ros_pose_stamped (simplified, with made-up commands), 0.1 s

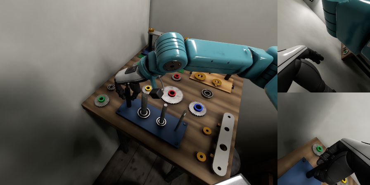R 464 -61 78, 3 4 -100, 61 79 6, 14, tips 15 28 124, 24 56 125, 7 58 126. L 151 360 206, 42 -23 -88, -77 42 -48, 96, tips 15 12 123, 21 -106 124, 4 -106 125. Base. Head -16 50. Camera 178 -21 433, 62 -18 -76, -27 -96 0
right_pose: {position: {x: 0.4643, y: -0.0610, z: 0.0775}, orientation: {x: 0.324, y: 0.946, z: 0.026, w: 0.009}}
right_gripper: {position: 0.0140}
right_thumb: {thumb_x: 0.0148, thumb_y: 0.0282, thumb_z: 0.1244}
right_index: {index_x: 0.0239, index_y: 0.0562, index_z: 0.1253}
right_middle: {middle_x: 0.0065, middle_y: 0.0581, middle_z: 0.1256}
left_pose: {position: {x: 0.1513, y: 0.3603, z: 0.2056}, orientation: {x: -0.493, y: 0.834, z: -0.213, w: 0.127}}
left_gripper: {position: 0.0960}
left_thumb: {thumb_x: 0.0151, thumb_y: 0.0120, thumb_z: 0.1231}
left_index: {index_x: 0.0212, index_y: -0.1057, index_z: 0.1242}
left_middle: {middle_x: 0.0041, middle_y: -0.1062, middle_z: 0.1253}
base: {forward: 0.0000, left: 0.0000, turn_left: 0.000}
head: {pan: -0.278, tilt: 0.868}

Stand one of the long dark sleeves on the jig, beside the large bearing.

right_pose: {position: {x: 0.4643, y: -0.0610, z: 0.1226}, orientation: {x: 0.324, y: 0.946, z: 0.026, w: 0.008}}
right_gripper: {position: 0.0326}
right_thumb: {thumb_x: 0.0148, thumb_y: 0.0192, thumb_z: 0.1243}
right_index: {index_x: 0.0239, index_y: 0.0693, index_z: 0.1253}
right_middle: {middle_x: 0.0065, middle_y: 0.0702, middle_z: 0.1256}
left_pose: {position: {x: 0.1512, y: 0.3605, z: 0.2057}, orientation: {x: -0.493, y: 0.834, z: -0.213, w: 0.127}}
base: {forward: -0.0001, left: -0.0001, turn_left: 0.000}
